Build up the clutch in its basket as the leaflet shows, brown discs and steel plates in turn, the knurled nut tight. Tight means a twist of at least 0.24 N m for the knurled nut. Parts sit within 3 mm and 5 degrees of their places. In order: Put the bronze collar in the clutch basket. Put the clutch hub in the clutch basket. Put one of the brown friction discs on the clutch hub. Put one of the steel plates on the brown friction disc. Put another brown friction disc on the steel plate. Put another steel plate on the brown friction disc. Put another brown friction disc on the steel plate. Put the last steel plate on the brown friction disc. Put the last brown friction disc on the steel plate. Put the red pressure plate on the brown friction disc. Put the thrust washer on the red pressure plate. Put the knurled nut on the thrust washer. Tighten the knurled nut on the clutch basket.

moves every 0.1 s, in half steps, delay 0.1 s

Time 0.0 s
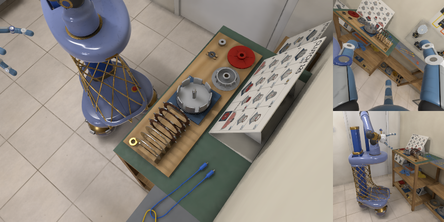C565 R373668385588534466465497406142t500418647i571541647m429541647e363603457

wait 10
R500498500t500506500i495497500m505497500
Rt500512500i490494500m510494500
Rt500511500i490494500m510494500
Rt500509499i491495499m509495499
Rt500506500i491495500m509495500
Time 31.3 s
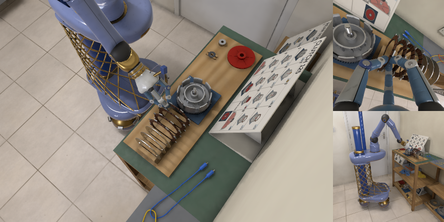C565 R490721364561562451438499422000t500491647i507504645m494504646e416615425

R500494500
R500474498
R500452500498498500500
R499442504493490503500
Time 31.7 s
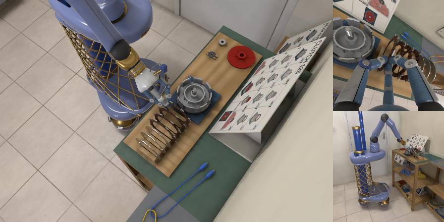C565 R490717364561562451438499421000t500490647i506503645m494503645e415614427

R503448507486482507500
R506468512475470509500
R509490516469460511500
R509498516466458513500e489506493
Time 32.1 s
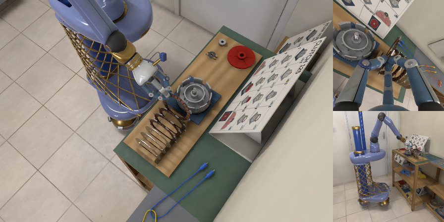C565 R491708367566559454454484413000t500490647i506503645m494502645e410611433

R508500518464458512500
R510500519463460510500
R508500518461460508500
R508500518459460509500
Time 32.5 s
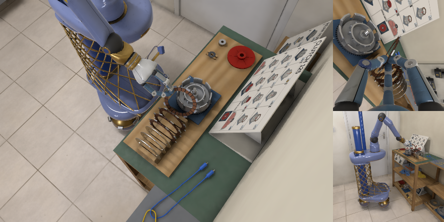C565 R493708371575553460485456412000t500490647i506503645m494502645e409612432

R508500518459464507500
R510502519462464506500
R510506519462466506500
R513506517464468506500
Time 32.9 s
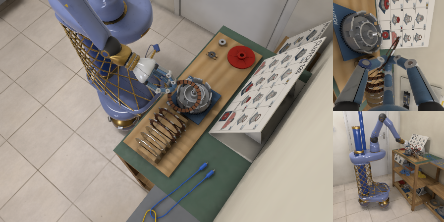C565 R496708376583545468514428432000t500490647i506503645m494502645e408614428

R514508518466468505500
R514508518469470503500
R513508517469472501500
R513510517467472501500
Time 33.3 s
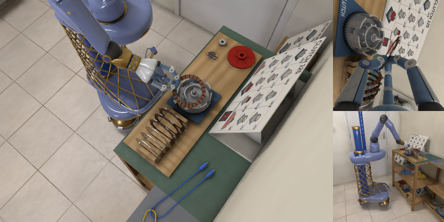C565 R499709380588540477529414458000t500490647i506503645m494502645e408617424

R514510518467472501500
R515516516467474499500
R513524515470476497500
R510534510480486498500
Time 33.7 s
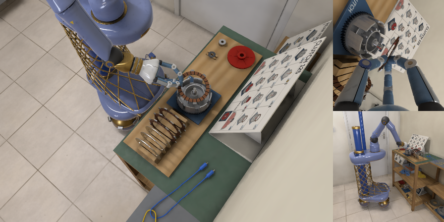C565 R502712384592536484533407484000t500490647i506503644m494502645e408621420

R505538503492494500500
R502524500
R500508500500500500500
R500500502
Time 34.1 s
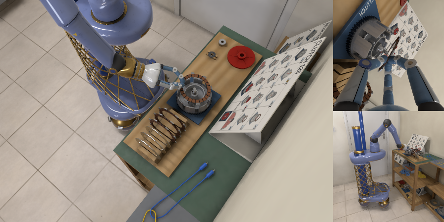C565 R503718384593534487533406492000t500490647i506503644m494502645e408628414

hold
hold
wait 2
R502500498500500508500
R503502497499498514500
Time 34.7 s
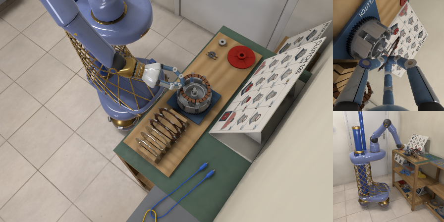C565 R503718385593535487534406492000t500490648i506503644m494502645e408628414

R502510498500498510500
R500518498501500504500
R500522498
R500522500
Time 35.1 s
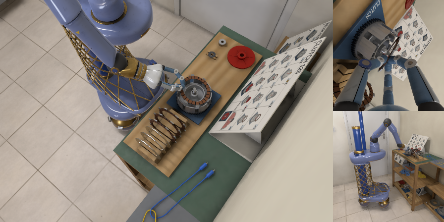C565 R504721384590541487540409492000t500490648i506503644m494502645e410626415

R500512500
R500504500500500502500
hold
hold
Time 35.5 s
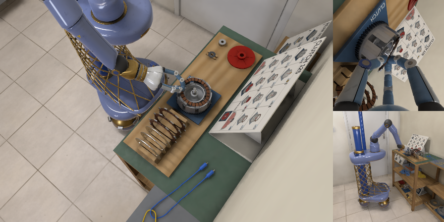C565 R504724384590541487541409492000t500490648i506503644m494502645e411629413

R502500500503500507500t500517491i498500499m502500499
R504500499505500515500t500506498i499500500m501500500
R504496499504500519500t500499500i500499500m500499500e518472520
R504494499506500520500t500497500i501498499m499497499
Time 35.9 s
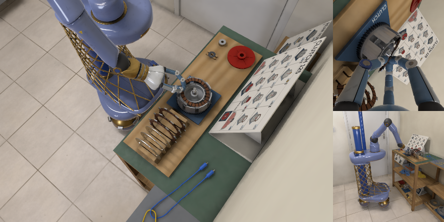C565 R504724384587548488547413491002t500491647i507506645m494506646e413626415

R500494498505500522500t500497500i502498499m498498499
R494494501505502522500t500498499i502500499m498500499
R487492503504502517500t500495499i505503500m494503500
R483492504503500513500t500489498i511507501m488507501
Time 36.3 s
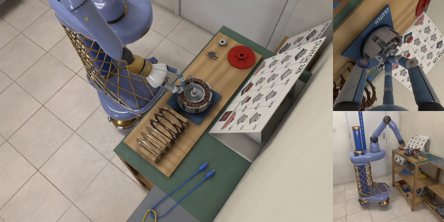C565 R503723384578562490560421487007t500486648i509504644m492504645e418619420

R485496505t500490499i511507502
R489498504502500502500t500494500i508505502
Rt500499500m496503501
hold
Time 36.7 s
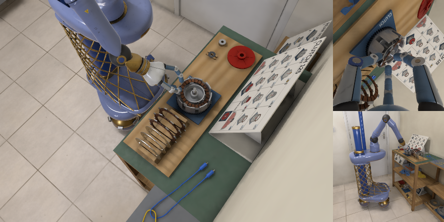C565 R500723385575565491564424486030t500476647i519511646m481510646e419616424

R500500500
hold
R500500500499502504500t500498500i502502500m498501500
R508502502498514518500
R514504503497524530500i502501500
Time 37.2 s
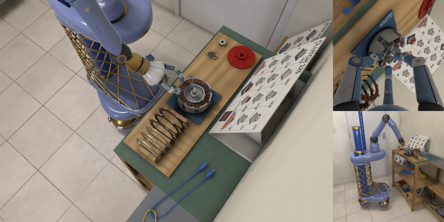C565 R500723385573568489566426485033t500475646i521512647m479512646e420615424

R514506503501518533500
R508510500505508530500
R505514495504502519500e546496513
R502518498e510508490
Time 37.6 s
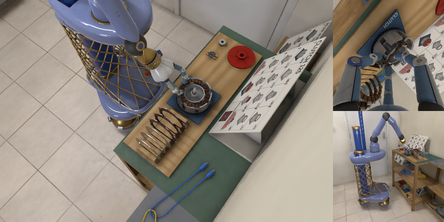C565 R502726385555582484579443477035t500474646i522513647m478513646e432610431

R496516499e497508487
R498514502
hold
R500512500i500495500m499495501
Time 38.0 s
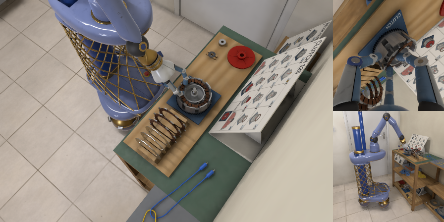C565 R502727385554582484579443476038t500474646i522517647m478517646e432611430

Ri500494500
Rm499494501
Ri500493500m499493500
Ri500492500m499492500
Ri500491500
Ri500490499m499491499
R500514502i500490499m499490499
Ri501489499m499490499
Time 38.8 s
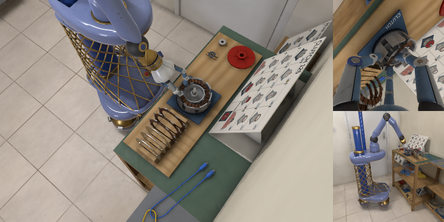C565 R502727385555582484579443477037t500474646i522516647m478516647e432612429

Ri501489499m499489499
Ri501488499m499488499
Ri501487499
Rm499487499
Ri502487499
Ri502486499m499487499
Rm499486498
R498516502i502486498
Ri502485498m498486498
Rm498486498
Rm498485498
Rt500501500i502485498
hold
Ri503484498m498485498
hold
R496518501m498484498
R496520501t500501500i503484498
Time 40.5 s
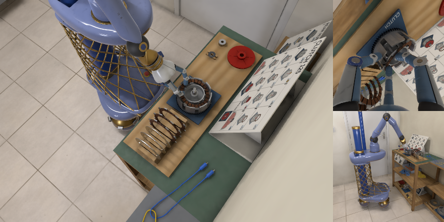C565 R502727385555582483579443477036t500474647i522514646m478514647e432612429

hold
Ri503483498
hold
Rm497483498
hold
Rt500502500i503482498
R495518503502500502500t500501500i500489499m501489499
R491506504501500496500i497494500m504494500
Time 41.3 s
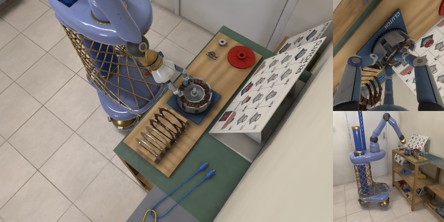C565 R502727385555582483578442477036t500474647i522514646m478514647e432612429

R487494505498500489500i496496500m504496500
R482488508496500483500i495496499m506495499e405524474
R479484510493500476500i497498499m503498499e408524479
R469478501492496482500t500509497i491495496m509495496e426510502
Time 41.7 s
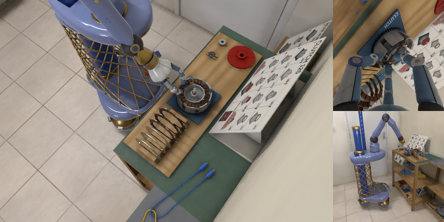C565 R500725386562577482573436478029t500475647i519510647m482510647e418615426

R455472492487492495500t500502500i499500500m501499500e446492523
R437466478477486503500t500504501i499500501m500500501e474474541
R425462458465478509500t500502501e491468549
R427470442458470515500t500505498i494496497m507496497e487482532
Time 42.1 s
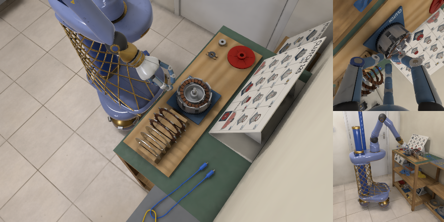C565 R488718382567570476571430495021t500479647i515509646m485508646e407611434

R430480427453466518500t500516492i480488488m520489488e477500509
R435492417450466521500t500501500i501500500m499501500
R441500415448466523500
R446502414447466525500m491506505
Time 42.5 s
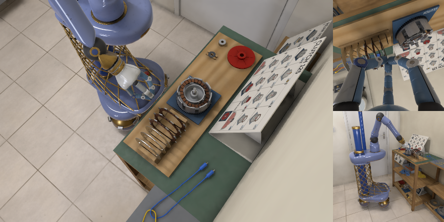C565 R475714368565569468576443533000t500489643i507503642m494503642e403612434

R444504411447466527500
R446504412447468527500
R450504415449470527500e455544473
R472510432465480521500e467542472
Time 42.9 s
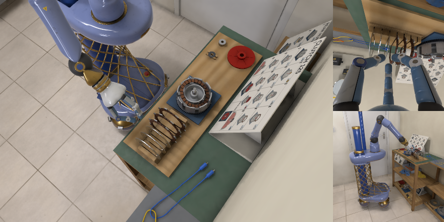C565 R463715348562566458569479569018t500483646i515508646m485509647e396619428

R498518454481490512500
R508516475490496506500
hold
R502500500
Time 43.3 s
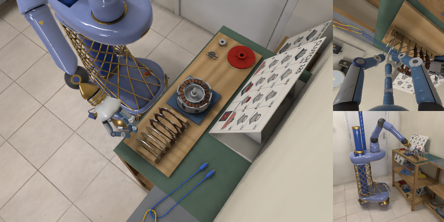C565 R459718337560565453562500579019t500483646i515508646m485509647e392626422

hold
hold
hold
hold
R496488518503504497500t500495501i504503501m495503500
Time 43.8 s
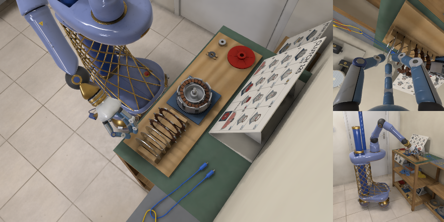C565 R460718337560565453562500578019t500483646i515508646m485509647e392626422

R495478538510508492500t500492501i507504501m493504500
R515484559520514482500t500493500
R539494572530520476500
R548498577534524475500
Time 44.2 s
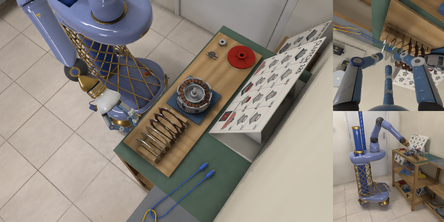C565 R461715345561564454567489574031t500476647i520511647m480512647e390623427

R552498579537524473500
R552500579537524473500
R552502577537524473500e416568497
R552502577540524476500e409598485
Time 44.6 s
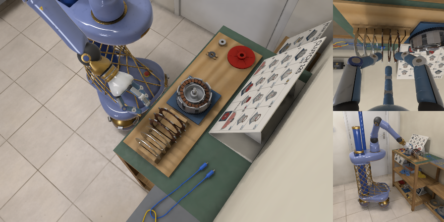C565 R472714362565564459574458552034t500475646i522512647m478513647e384623431

R556504570542524479500e442590475
R565512558544524485500e493558457
R568520542545524492500e532528448
R568524534546524494500
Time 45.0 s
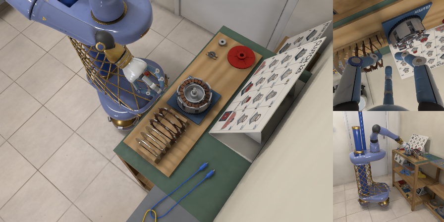C565 R486716379567567468574434515035t500475646i522512647m478513647e374642422

R565526529546524498500
R552522522537520500500
R540516515527514500500
R523514505514506501500
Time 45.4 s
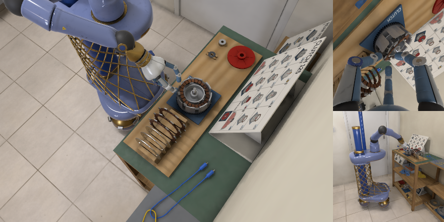C565 R499721385563575479572433482035t500475646i522512647m478513647e386645413

R513516499503502503500
R509514496503500513500
R507512497507500522500
R504516501505500515500
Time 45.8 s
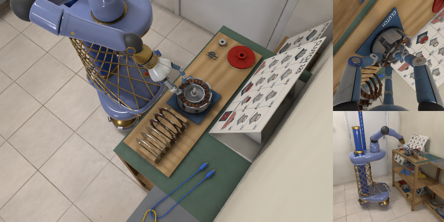C565 R501724385559578482575438477035t500475646i522512647m478513647e390644411

R502518500501500506500
R498516500
R498516500m499498500
Rm499496500
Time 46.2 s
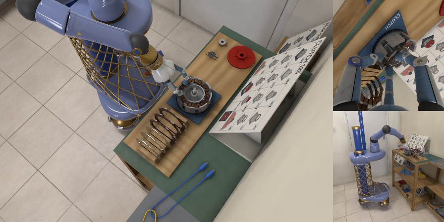C565 R502727385554583484579444476037t500475646i522516647m479516647e394643409

hold
R500512498i500494499
Rm499493500
Ri500493499
Ri500492500m499492500
Ri500491500m499491500
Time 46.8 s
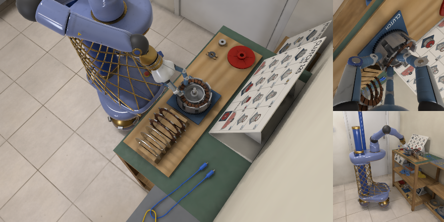C565 R502727385554582483579443477038t500475646i521517646m479518646e394643409

R498512500i501490500m499490500
R498514500m499490500
Ri500496500m500496500
Ri500503500m500503500
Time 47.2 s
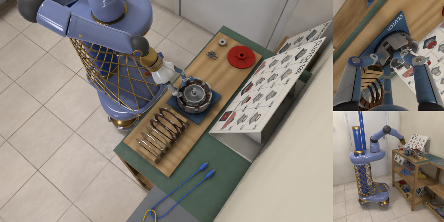C565 R502729385554583484579444476033t500475646i523508646m477508647e395644409

R500498500i500504500
Ri500504500m500504500
hold
hold
R496488501498500491500t500505500i496498500m504498500
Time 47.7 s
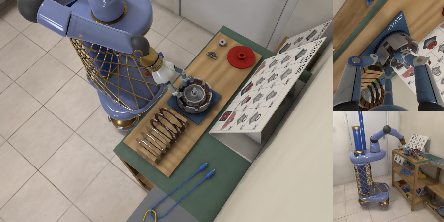C565 R502729385553583484579444476035t500475646i522513646m478513647e395644408

R491476502495500485500e464506514
R485476503493500478500t500505500i496498500m504497500e447514519
R481480504492498473500t500504500i496498500m505497500e439520525
R465476502489496483500t500503499i496498498m504498498e445496537
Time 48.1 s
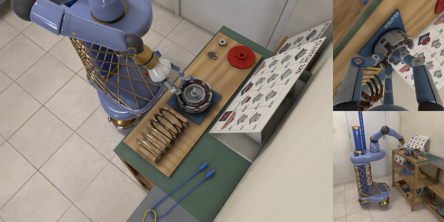C565 R500725386562576481573435478027t500480646i519511646m481511647e388645411

R448470494486492497500t500511495i486492493m514492493e454472547
R436466475476484505500t500501500i499499500m502499500e454472551
R426464455465474510500t500506498i493496497m508495497e441500550
R426472438456468515500t500495503i505503504m494503504e440530538
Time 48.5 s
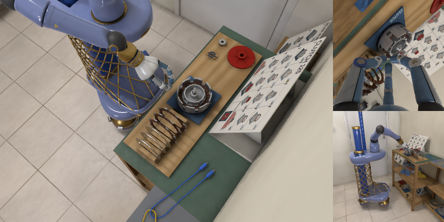C565 R490718383567570476571430492008t500487644i510506643m490505643e376642421

R432482427451466518500e448548523
R439494418448466521500e463550510
R442502413447466525500e475548502
R444504411447466527500m499501500e484546496
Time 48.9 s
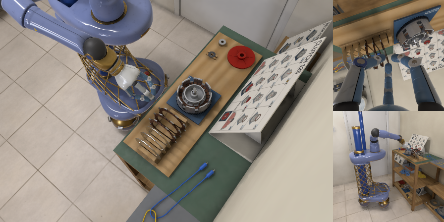C565 R474714367566568468575444534017t500483646i514508646m486508647e365651427

R444504411446464529500e489540495
R446506414448466529500e494540492
R455508420453470528500e498536489
R477514437465480521500e508526483
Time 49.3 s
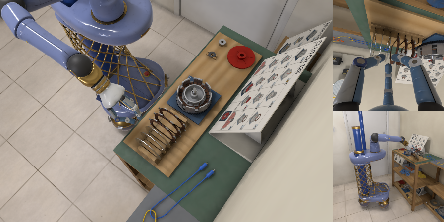C565 R462715347562566458569480570019t500482647i515509647m485509647e361662426

R502520457481490510500
R507514479493498505500
hold
R502500500498500502500
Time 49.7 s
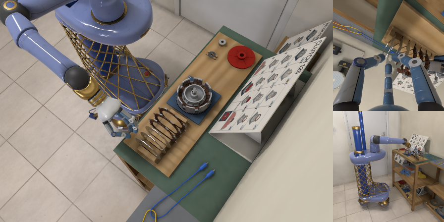C565 R460718337560564453562499579019t500482647i515509647m485509647e363667423

hold
hold
R500498500
hold
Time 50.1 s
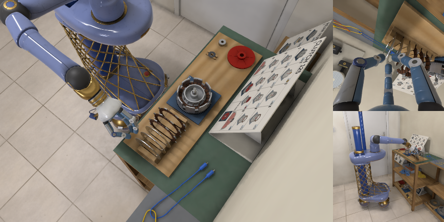C565 R460718337560564452562500579019t500482647i515509647m485509647e364666423

hold
R512508491
R525518481500498500500
R527522481
R520520486
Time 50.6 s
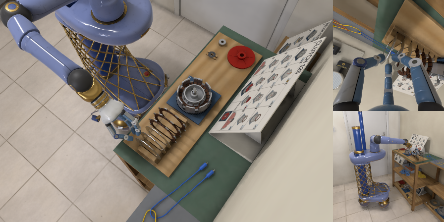C565 R462720335560564453561500579019t500482647i515509647m485509647e366667420

R510510492
hold
R500500500
hold
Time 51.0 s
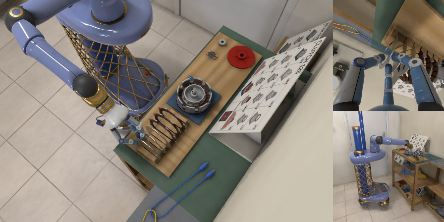C565 R465722333560564453561500579019t500482647i515509647m485509647e368668417

Rt500511499i491494499m508495500
Rt500518494i489494497m512493497
hold
Rt500514493i492495496m509495496
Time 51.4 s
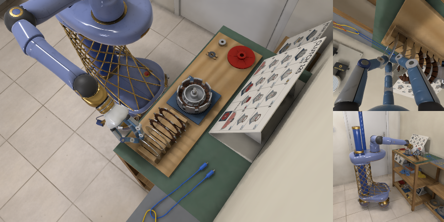C565 R465722333560564453561500579003t500492645i508506646m492506646e369668417

Rt500520489i491492495m510491494
Rt500520489i488488493m513488492
Ri488486491m513485490
Ri487484489m513482488
Rt500519488i487482487m512480487
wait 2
R500474500
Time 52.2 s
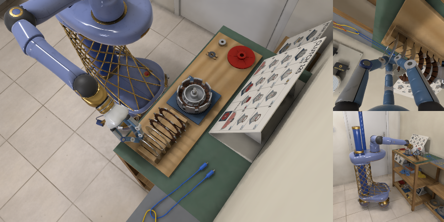C565 R465722333560564453561500579000t500493646i506505646m494505646e368668417

R498446500500502498500e497486505
R493432494506506493500
R489426487512514484500
R482428480521526472500
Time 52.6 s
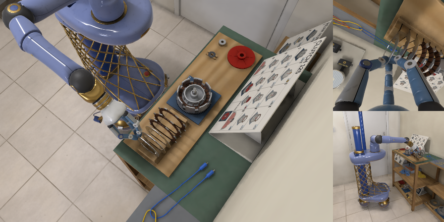C565 R464713332561564453563498578000t500493646i506504646m494505646e368665418

R478438479527534463500
R483458486530536458500
R493474496531536456500e487502513
R496482501533536456500e487502513
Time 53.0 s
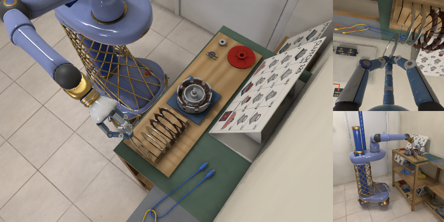C565 R461699328565557450574466557000t500493646i506504646m494505646e366663421

R496484501534534457500e486498515
R497486503535530455500
R502486509533528454500
R522492532532520460500
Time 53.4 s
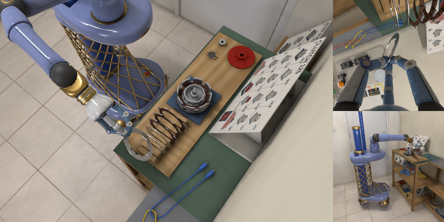C565 R460695329570547446564426520000t500493646i506504646m494505646e363662425

R544500559528510467500
R555504574522500476500
R560508579516494483500
R564510580513492487500
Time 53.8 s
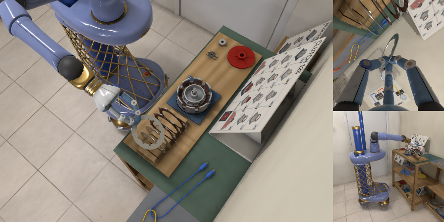C565 R468695340576541450548412500000t500493646i506504646m494505646e362657427

R566510581515492487500
R564510580516492485500
R562510580513490487500
R560516577510488490500
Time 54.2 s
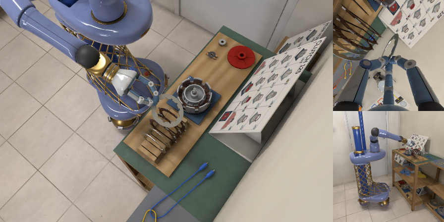C565 R482697358582538458538408492000t500493646i506504646m494505646e367647427

R557524573508488492500
R556532568505488495500
R552538561505486497500
R546544551502486498500
